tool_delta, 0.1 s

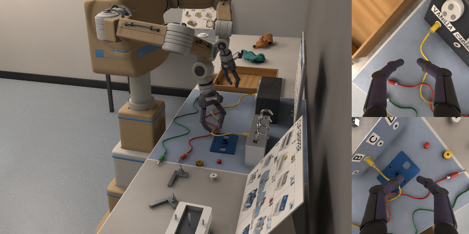R 137 689 1242, 20 96 -18, -87 9 -48, 27, tips 0 -22 146, 0 21 147. L 274 690 1691, 29 94 15, 50 -1 -87, 28, tips 0 23 146, 0 -22 147. Base. Camera 1647, -1 46 89, 100 2 0

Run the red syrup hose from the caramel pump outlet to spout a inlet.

R501522497493502515500i500501500 L486490493507500482501t500500500i500500500 B500500500
